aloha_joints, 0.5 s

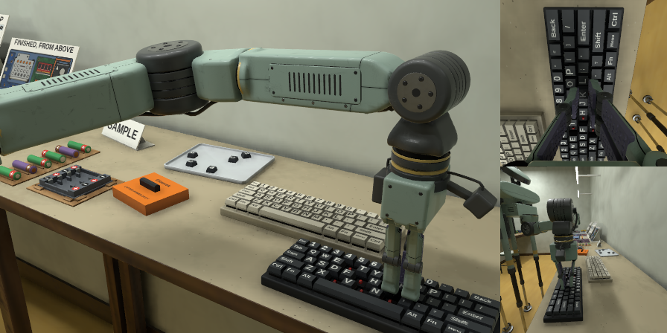R joints 3 96 87 76 85 95 -4, 687 -396 52, 0 0 -100, -96 -27 0, 14. Torso joints 605. Base. Camera 190 -694 436, 59 71 -39, 77 -64 -1
[0.047, 1.683, 1.517, 1.319, 1.476, 1.654, -0.073, 0.12, 0.605, 0.000, 0.000, 0.000]

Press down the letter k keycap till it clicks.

[0.046, 1.679, 1.520, 1.321, 1.479, 1.649, -0.073, 0.24, 0.605, 0.000, 0.000, 0.000]
